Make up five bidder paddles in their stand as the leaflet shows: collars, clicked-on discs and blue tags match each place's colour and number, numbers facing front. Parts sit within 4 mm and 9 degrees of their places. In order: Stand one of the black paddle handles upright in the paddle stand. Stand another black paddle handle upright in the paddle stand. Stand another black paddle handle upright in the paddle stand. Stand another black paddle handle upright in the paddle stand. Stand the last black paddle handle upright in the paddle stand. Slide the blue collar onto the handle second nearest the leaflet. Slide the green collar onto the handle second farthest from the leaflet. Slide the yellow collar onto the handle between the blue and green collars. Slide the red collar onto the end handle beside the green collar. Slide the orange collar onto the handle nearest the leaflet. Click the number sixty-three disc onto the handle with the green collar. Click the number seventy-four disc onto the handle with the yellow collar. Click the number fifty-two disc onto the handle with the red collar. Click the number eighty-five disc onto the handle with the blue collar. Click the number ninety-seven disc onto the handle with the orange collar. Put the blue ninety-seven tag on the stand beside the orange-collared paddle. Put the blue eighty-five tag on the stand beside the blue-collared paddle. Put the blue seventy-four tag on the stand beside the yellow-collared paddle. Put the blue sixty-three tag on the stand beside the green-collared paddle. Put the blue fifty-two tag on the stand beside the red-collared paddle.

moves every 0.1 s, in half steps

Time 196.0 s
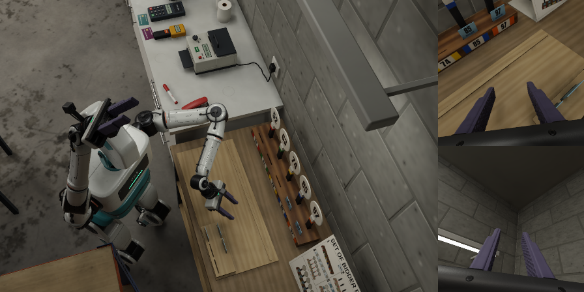C561 R455728394562423482471500404042e396849383 L534985426559579487478500402064e512908504

L477506425500468500500
L474506418500466502500
L471506414500466502500
L471506416498468500500
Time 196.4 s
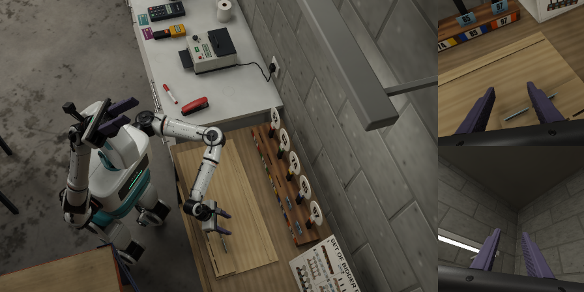C561 R455728394562423482471500404042e396849383 L529986409560580503504501400064e508912476

L475506424498468500500e452520394
L477504433498470500500e448520405
L483502449498474500500e453516428
L488502464498480500500
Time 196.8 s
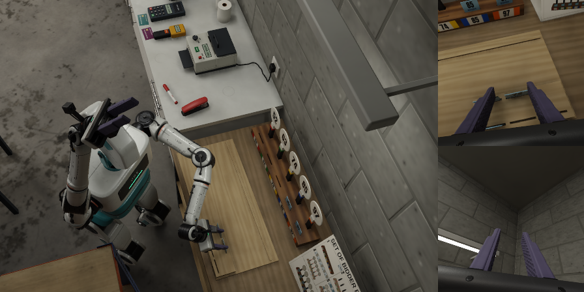C561 R454728394562423482471500404042e396849383 L523988394557581516527500404064e497916456

L496500482498490500500
L499500494
L500500500500500500500
hold
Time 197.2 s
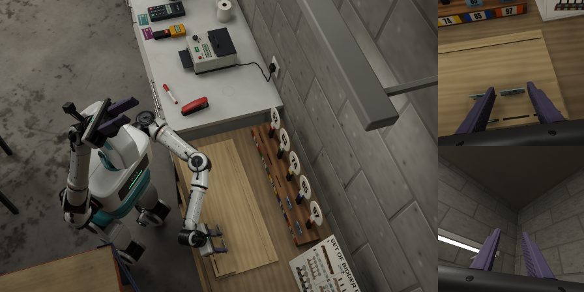C561 R455728395562423482472500404042e396849384 L523988392556581518531500405064e495917452

hold
L511512504
L524520507
L526524507
